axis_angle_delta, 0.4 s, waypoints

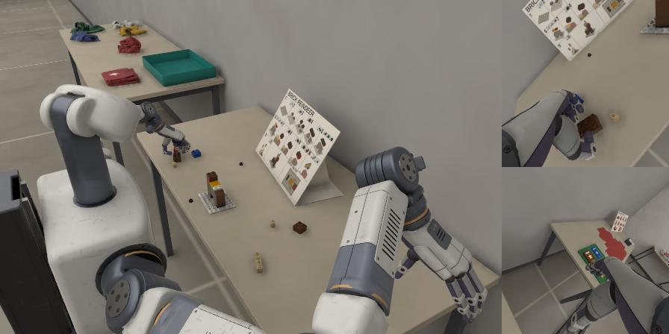R 498 -439 328, 0 0 -100, 42 -91 0, 96, tips 15 -12 123, 21 106 124, 4 106 125, -13 107 122, -28 104 102. L 424 722 26, -1 0 -100, -96 28 1, 24, tips 17 -20 106, 17 -74 107, 7 -43 74, -10 -40 66, -21 -39 60. Base. Camera 25 -700 853, 39 75 -53, 88 -48 -2

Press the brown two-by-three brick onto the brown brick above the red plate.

right position: 0.0 0.0 0.0
left position: -0.1 -0.1 -1.0; gripper: 1.5; thumb: 0.0 -0.5 0.0; index: 0.0 0.8 0.0; middle: 0.0 0.0 0.0; ring: 0.0 0.0 0.0; little: 0.1 0.0 -0.1
